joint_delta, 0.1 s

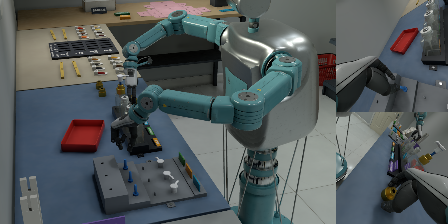R joints 103 71 -112 95 124 -50 -65, 476 -337 19, 0 0 -100, 34 94 0, 46, tips 15 17 124, 24 77 125, 7 77 125. L joints 96 44 -85 82 88 -55 -2, 626 208 104, 0 0 -100, -78 62 0, 6, tips 15 -31 125, 16 -62 125, 6 -43 74. Torso joints 260. Base. Camera 861 1461 839, -26 -86 -43, -96 29 0

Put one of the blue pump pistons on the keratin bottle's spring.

R500500500500500500500499t500500500i500500500m500500500 L484499503484509510468500t500499500i500500500m500500501 B500500500
